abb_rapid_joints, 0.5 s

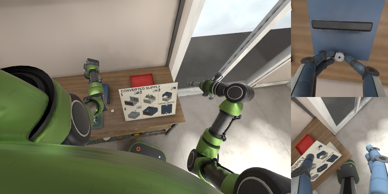R joints 4 5 132 45 -99 112, 522 -161 1239, 42 6 -91, -18 -97 -14, 126, tips 0 -75 146, 12 74 147, -12 74 147. L joints 38 27 60 -34 -79 -101, 490 597 973, 3 -10 -99, -39 91 -10, 23, tips 0 20 144, 12 -20 146, -12 -20 146. Torso joints 838. Base. Camera 94 23 1824, 43 15 -89, 33 -94 0
T_ROB_R: MoveAbsJ [3.9,4.9,131.5,44.9,-99.4,112.5], vmax, fine, tool0;
T_ROB_R: g_MoveTo 126.1;
T_ROB_R: Set_thumb [0.0,-74.9,145.6];
T_ROB_R: Set_index [11.5,73.7,146.7];
T_ROB_R: Set_middle [-11.5,73.7,146.7];
T_ROB_L: MoveAbsJ [37.8,26.8,59.6,-33.6,-79.3,-100.5], vmax, fine, tool0;
T_ROB_L: g_MoveTo 22.9;
T_ROB_L: Set_thumb [0.0,20.0,144.5];
T_ROB_L: Set_index [11.5,-20.4,146.4];
T_ROB_L: Set_middle [-11.5,-19.5,145.8];
Set_torso [838.1];
Set_base [0.0,0.0,0.0];

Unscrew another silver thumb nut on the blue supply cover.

T_ROB_R: MoveAbsJ [3.9,4.9,131.5,45.0,-99.4,112.5], vmax, fine, tool0;
T_ROB_R: Set_index [11.5,73.6,146.8];
T_ROB_R: Set_middle [-11.5,73.6,146.8];
T_ROB_L: MoveAbsJ [41.4,19.8,69.8,-9.0,-55.4,-164.0], vmax, fine, tool0;
T_ROB_L: g_MoveTo 22.3;
T_ROB_L: Set_thumb [0.0,18.8,144.0];
T_ROB_L: Set_index [11.5,-20.5,146.3];
T_ROB_L: Set_middle [-11.5,-19.2,145.7];
Set_base [0.2,0.0,0.0];
